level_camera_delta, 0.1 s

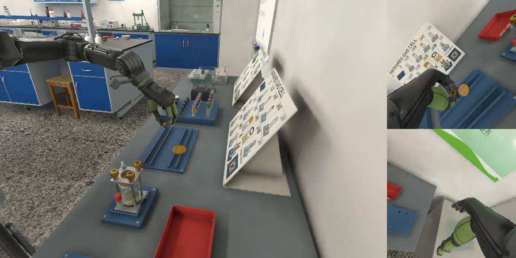R -298 43 42, 0 100 0, 90 0 -44, 96, tips 15 -12 123, 21 106 124, 4 106 125, -13 107 122, -28 104 102. L -93 347 680, 11 99 7, -92 7 39, 10, tips 16 -35 124, 24 -61 125, 6 -59 124, -10 -43 56, -22 -42 51. Base. Camera 467, 1 48 88, 100 -1 0

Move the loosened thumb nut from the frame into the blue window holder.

R500500500 L506518519499524500490t502483494i498508497m500506497r500500500l500500500
